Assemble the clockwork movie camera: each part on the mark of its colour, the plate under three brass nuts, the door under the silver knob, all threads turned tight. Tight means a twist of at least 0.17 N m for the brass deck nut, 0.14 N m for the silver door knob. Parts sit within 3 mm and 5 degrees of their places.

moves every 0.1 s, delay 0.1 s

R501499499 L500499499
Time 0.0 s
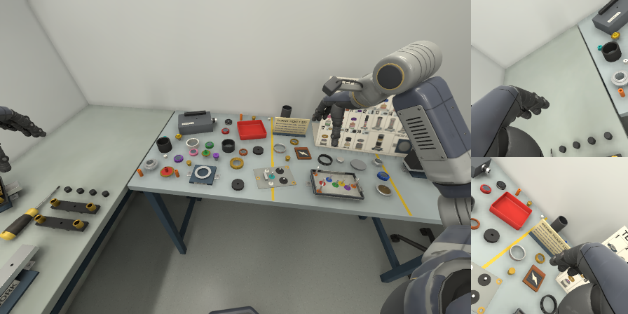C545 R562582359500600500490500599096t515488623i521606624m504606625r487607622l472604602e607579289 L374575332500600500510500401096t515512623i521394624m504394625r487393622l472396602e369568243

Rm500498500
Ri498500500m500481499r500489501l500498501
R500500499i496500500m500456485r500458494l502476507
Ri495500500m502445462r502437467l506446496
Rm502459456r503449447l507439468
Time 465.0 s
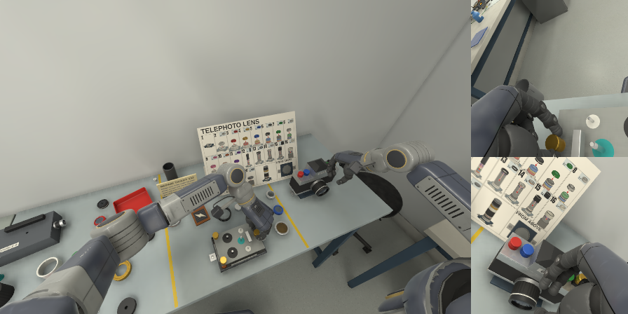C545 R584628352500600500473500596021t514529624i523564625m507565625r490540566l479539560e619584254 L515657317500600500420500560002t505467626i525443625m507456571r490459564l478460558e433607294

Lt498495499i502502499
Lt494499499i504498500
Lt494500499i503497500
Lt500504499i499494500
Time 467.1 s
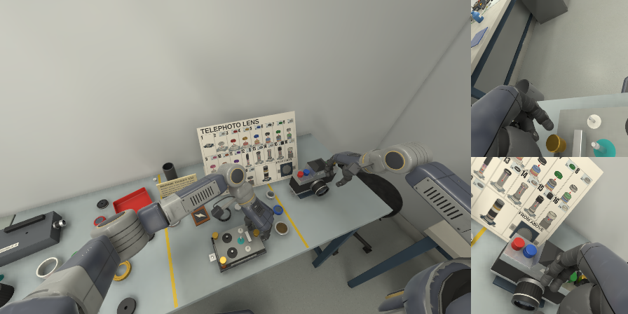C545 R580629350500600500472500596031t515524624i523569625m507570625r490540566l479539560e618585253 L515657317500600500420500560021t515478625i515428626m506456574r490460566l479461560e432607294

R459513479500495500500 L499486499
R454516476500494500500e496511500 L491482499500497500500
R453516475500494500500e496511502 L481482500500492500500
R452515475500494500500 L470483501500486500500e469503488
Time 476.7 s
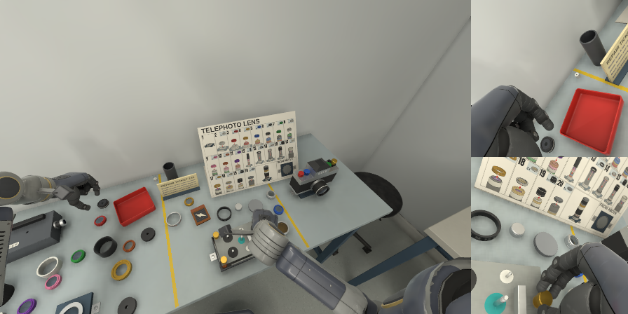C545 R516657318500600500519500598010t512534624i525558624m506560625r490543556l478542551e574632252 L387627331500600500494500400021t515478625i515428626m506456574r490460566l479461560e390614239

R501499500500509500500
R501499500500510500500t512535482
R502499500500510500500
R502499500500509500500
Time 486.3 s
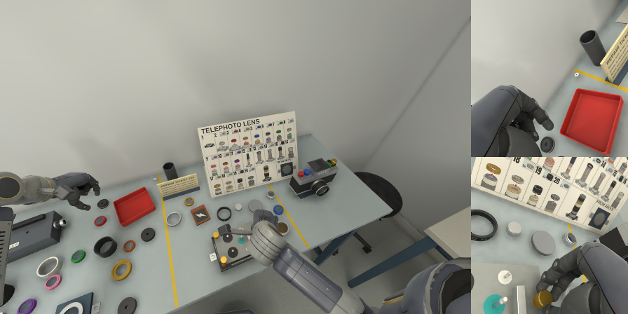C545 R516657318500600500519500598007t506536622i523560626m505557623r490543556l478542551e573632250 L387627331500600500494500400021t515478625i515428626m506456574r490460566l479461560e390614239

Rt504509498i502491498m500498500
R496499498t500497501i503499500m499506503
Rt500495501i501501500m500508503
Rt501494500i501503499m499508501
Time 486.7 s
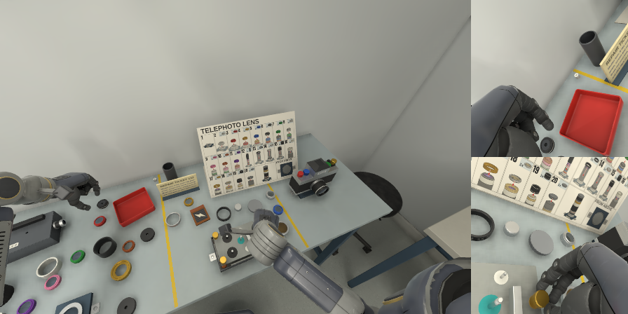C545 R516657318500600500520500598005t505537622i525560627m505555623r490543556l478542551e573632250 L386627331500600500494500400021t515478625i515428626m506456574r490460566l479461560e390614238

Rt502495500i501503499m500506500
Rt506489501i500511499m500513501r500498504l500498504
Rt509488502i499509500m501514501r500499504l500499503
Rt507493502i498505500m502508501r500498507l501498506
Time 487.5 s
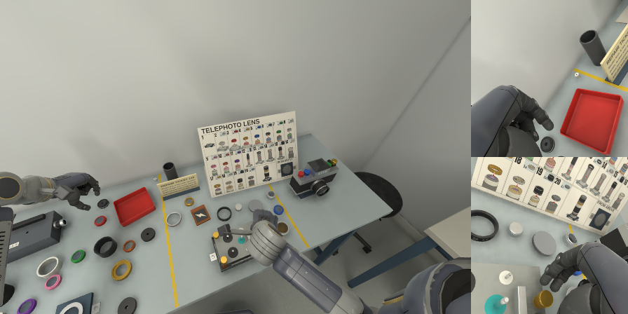C545 R516657318500600500519500598031t515524624i524570626m506570625r490541565l478540558e573632250 L387627331500600500494500400021t515478625i515428626m506456574r490460566l479461560e390614238

hold
R501499500r500500501l501500501
R501496500
R501493499l500499501
R501489498l500499501
R501487499
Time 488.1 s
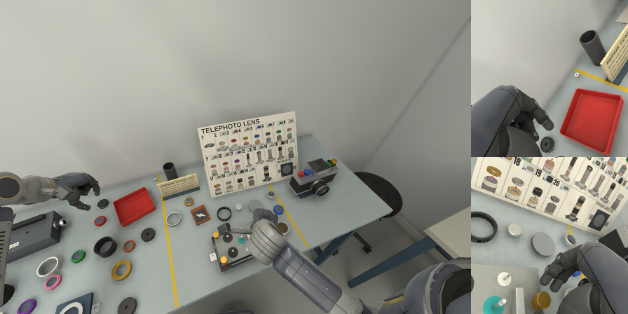C545 R516655318500600500519500598031t515524624i524570626m506570625r490541566l479539559e571633250 L387627331500600500494500400021t515478625i515428626m506456574r490460566l479461560e390614238

R501492499
R501497499
hold
hold
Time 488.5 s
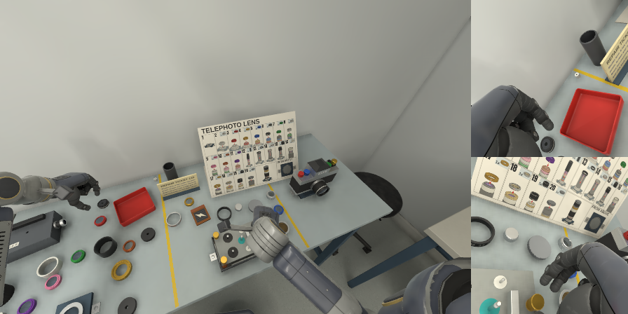C545 R516652318500600500519500598031t515524624i524570626m506570625r490541566l479539560e569633249 L387627331500600500494500400021t515478625i515428626m506456574r490460566l479461560e390614238

R500485499e480505492
R500473499e462509486
R501480499
hold
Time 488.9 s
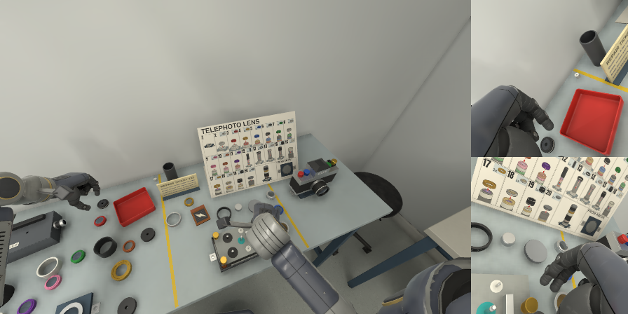C545 R516645318500600500519500598031t515524624i524570626m506570625r490541566l479539560e558636245 L387627331500600500494500400021t515478625i515428626m506456574r490460566l479461560e390614238

hold
hold
hold
hold
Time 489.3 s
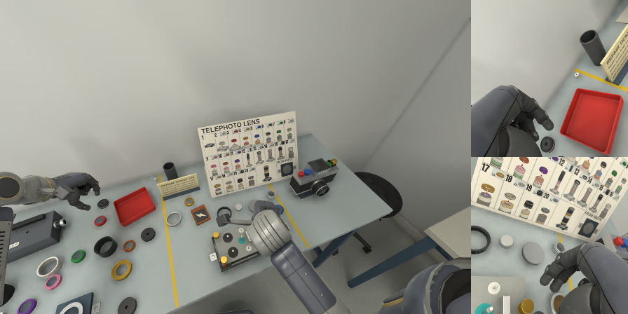C545 R516645318500600500519500598031t515524624i524570626m506570625r490541566l479539560e558636245 L387627331500600500494500400021t515478625i515428626m506456574r490460566l479461560e390614238

hold
Re508499508
Re516497515
R501500499e521495520
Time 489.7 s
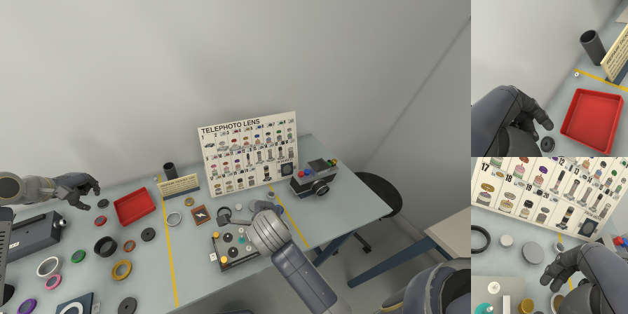C545 R516645318500600500519500598031t515524624i524570626m506570625r490541566l479539560e560635247 L387627331500600500494500400021t515478625i515428626m506456574r490460566l479461560e391614239

Re524493525
Re525490529
R501499499e525487531
Re524484532
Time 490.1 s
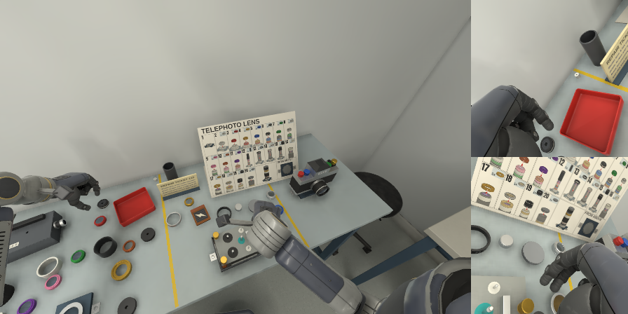C545 R516645318500600500519500598031t515524624i524570626m506570625r490541566l479539560e573631261 L387627331500600500494500400021t515478625i515428626m506456574r490460566l479461560e390614238

Re523482533
Re521480533
Re519477533
Re516475533
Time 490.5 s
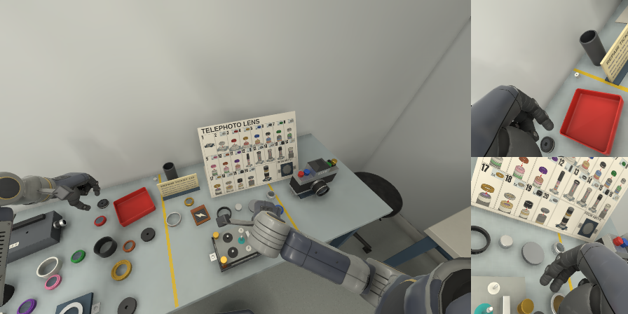C545 R516645318500600500519500598031t515524624i524570626m506570625r490541566l479539560e582622275 L387627331500600500494500400021t515478625i515428626m506456574r490460566l479461560e390614238

Re514473532
Re511471531
Re508472528
hold
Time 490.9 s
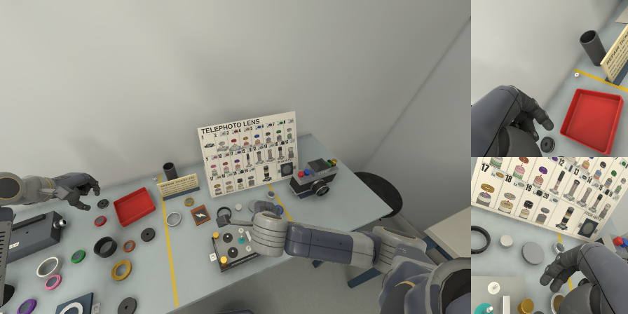C545 R516645318500600500519500598031t515524624i524570626m506570625r490541566l479539560e588609289 L387627331500600500494500400021t515478625i515428626m506456574r490460566l479461560e390614238

hold
hold
R497499499500494500500e504494504
R492499499500487500500
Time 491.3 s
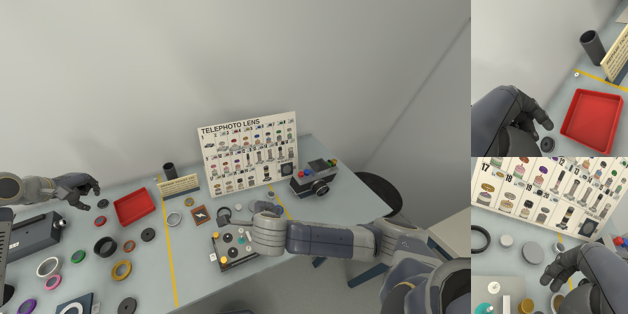C545 R515645318500600500515500599031t515524624i524570626m506570625r490541566l479539560e588608290 L387627331500600500494500400021t515478625i515428626m506456574r490460566l479461560e390614238

R488499499500479500500
R485499498500474500500
R484499497500472501500e514479506
R484499496500471501500e514477506
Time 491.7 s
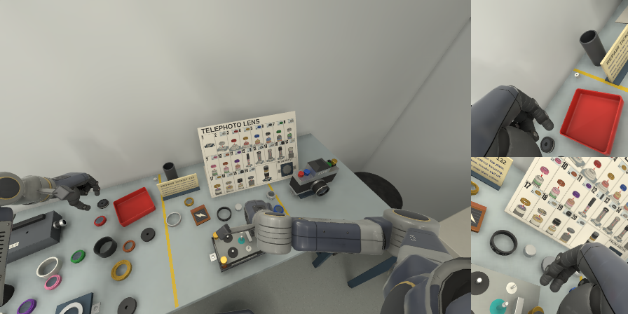C545 R509644317500600500479500598031t515524624i524570626m506570625r490541566l479539560e593600293 L387627331500600500494500400021t515478625i515428626m506456574r490460566l479461560e390614238

R485499495500471501500e512477505
R486499495500472501500e510477506
R487500494500472500500e508476508
R487500493500471500500e506474509
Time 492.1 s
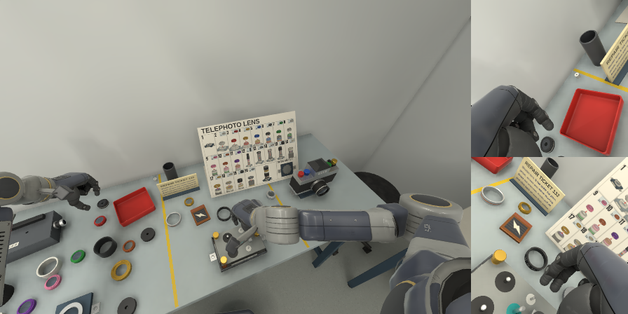C545 R502644315501600500439500580031t515524624i524570626m506570625r490541566l479539560e597590296 L387627331500600500494500400021t515478625i515428626m506456574r490460566l479461560e390614238

R488500492500471501500e503470511
R489501491500472501500e500468514
R489501489500472501500e496466516
R490501488500471500500
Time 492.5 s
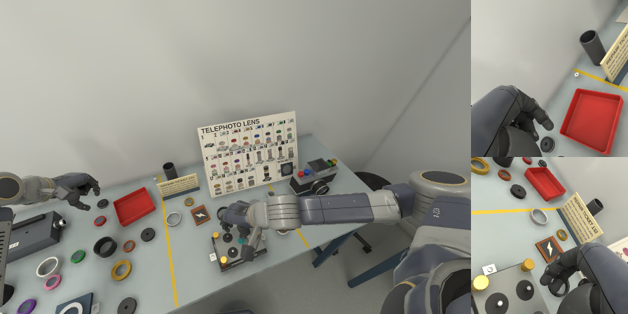C545 R496645312500600500411500546031t515524624i524570626m506570625r490541566l479539560e597576302 L387627331500600500494500400021t515478625i515428626m506456574r490460566l479461560e390614238

R491501488500471500500
R491502487500472501500
R492502487500473501500
R494502487500474500500e479481512
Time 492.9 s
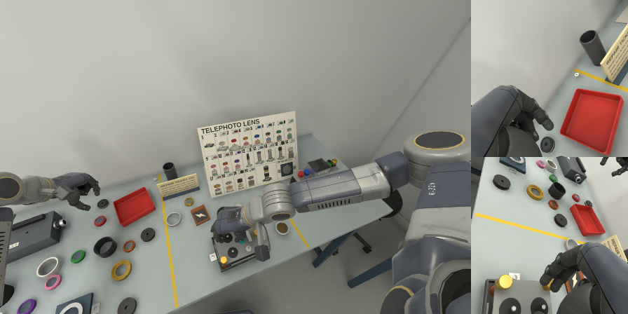C545 R492646306500600500400500504031t515524624i524570626m506570625r490541566l479539560e587558311 L387627331500600500494500400021t515478625i515428626m506456574r490460566l479461560e390614238

R494503486500473500500e494516504
R495505482499472501500
R496505482499473501500
R497506484500476500500
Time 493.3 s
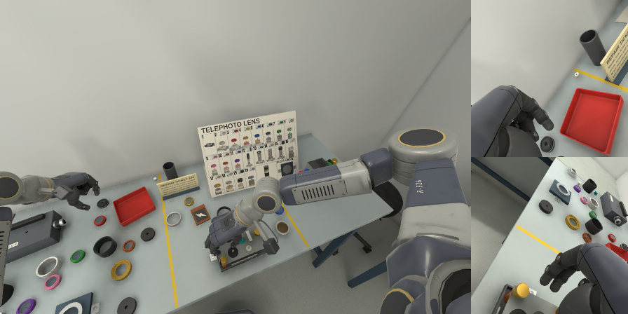C545 R490647300500600500406500465031t515524624i524570626m506570625r490541566l479539560e585567312 L387627331500600500494500400021t515478625i515428626m506456574r490460566l479461560e390613238

R498510487500481500500
R498512490500486500500
R499508494500492500500e494507502
hold
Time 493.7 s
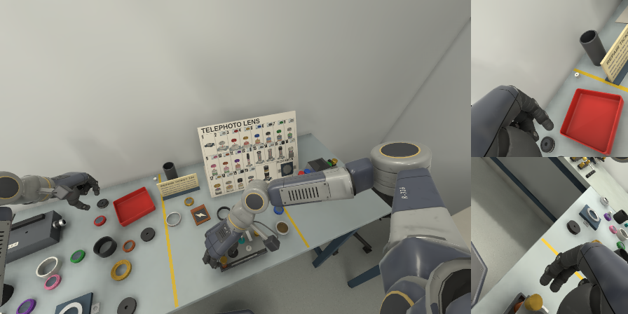C545 R489652296500600500417500445031t515524624i524570626m506570625r490541566l479539560e581573313 L387627331500600500494500400021t515478625i515428626m506456574r490460566l479461560e390614238

R502500499
hold
hold
hold
R501505500
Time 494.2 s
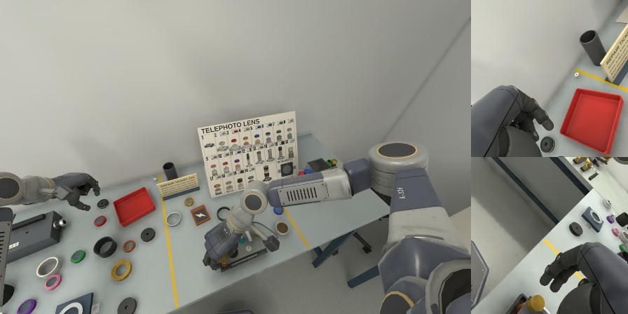C545 R489652296500600499417500445031t515524624i524570626m506570625r490541566l479539560e581573313 L387627331500600500494500400021t515478625i515428626m506456574r490460566l479461560e390614238

R501510500501500500500
R501511500
R500509500
R501505499
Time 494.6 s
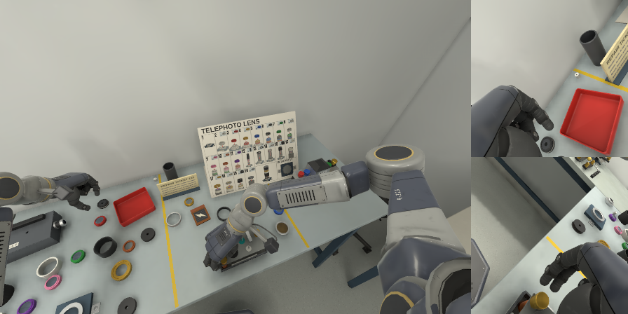C545 R489656297500600500417500445031t515524624i524570626m506570625r490541566l479539560e580576313 L387627331500600500494500400021t515478625i515428626m506456574r490460566l479461560e390614238

R501502499
R501500499
hold
Rt500504500i500495500m500496500
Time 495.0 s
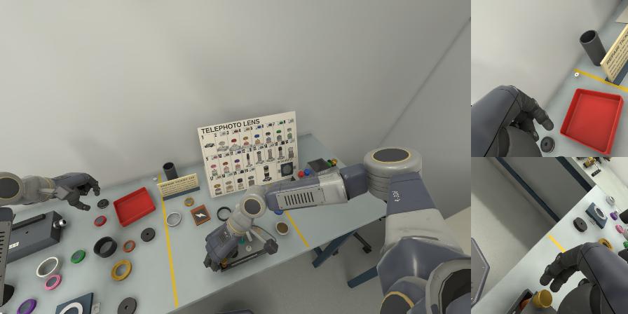C545 R489657297500600500417500445031t515524624i524570626m506570625r490541566l479539560e580577313 L387627331500600500494500400021t515478625i515428626m506456574r490460566l479461560e390614238

Rt500505500i500494500m500495500
Rt500505500i500494500
Rt500504500i500494500m500495500
Rt500504500i500494500m500495500
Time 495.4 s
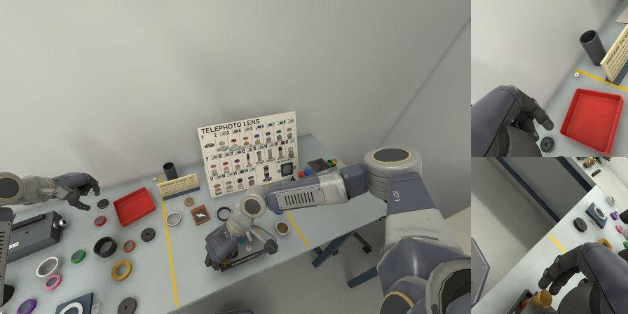C545 R489657297500600500417500445020t515529624i524563626m506565625r490541566l479539560e580577313 L387627331500600500494500400021t515478625i515428626m506456574r490460566l479461560e390614238

Rt500504500i500494500m500495500
Rt500499500i500499499m500495500
Rm500495500
Rt501509498i499493498m500497499
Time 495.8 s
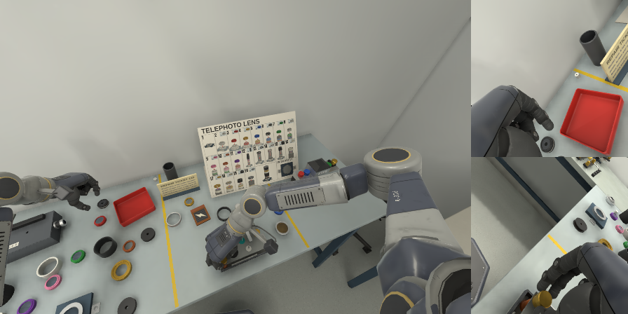C545 R489657297500600500417500445016t515530625i524561626m506560626r490541566l479539560e580577313 L387627331500600500494500400021t515478625i515428626m506456574r490460566l479461560e390614238

Rt502523492i497486496m500491495r500500498l501500498
Rt503529489i497483495m500488493r500500497
Rt503527490l501500497
Ri497484494r500500497l501500497
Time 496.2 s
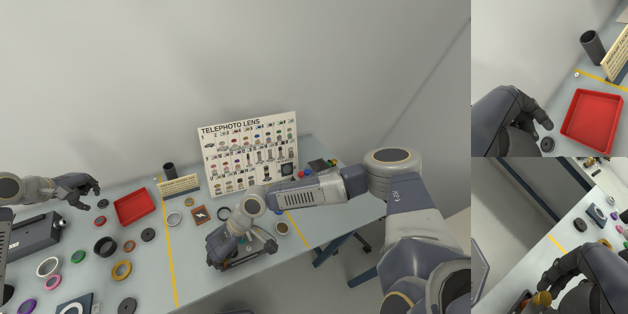C545 R489657297500600500417500445012t515532624i525559626m507559625r490541563l479539558e580577313 L387627331500600500494500400021t515478625i515428626m506456574r490460566l479461560e390614238

Rr500500497
Rl500500498
Rr500500497l500500498
Rt503530487i495483493m499487493l500500498
Rt504533485i495481492m498486493r500501497l500501498
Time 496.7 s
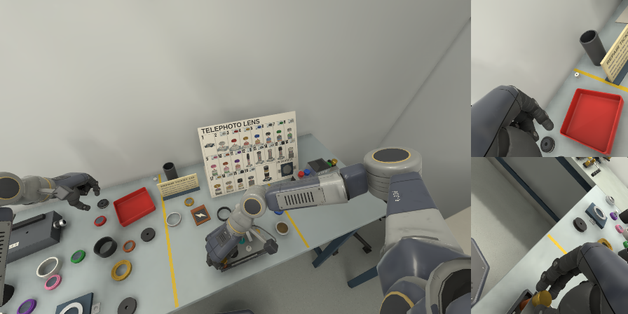C545 R489657297500600500417500445012t515532624i525559626m507559625r490540559l479539554e580577313 L387627331500600500494500400021t515478625i515428626m506456574r490460566l479461560e390614238

Rt504532486l500501498
Rt503526490i497484494m499489495
Rm501490495r499501498l500501499
Rl500501499
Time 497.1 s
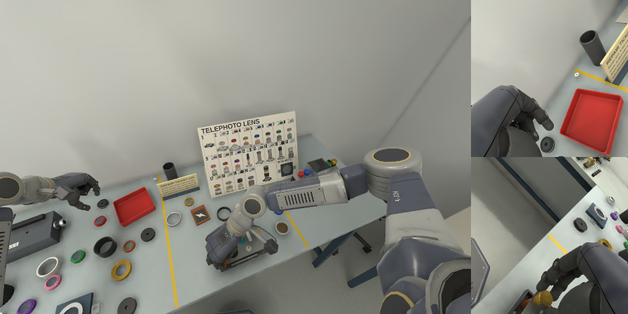C545 R489657297500600500417500445011t515533624i525559626m505558625r490542556l478541551e580577313 L387627331500600500494500400021t515478625i515428626m506456574r490460566l479461560e390614238

Ri496484493r499501499
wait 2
R501500499500508500500e502495500
R501500499500516500500
R501500500500518500500
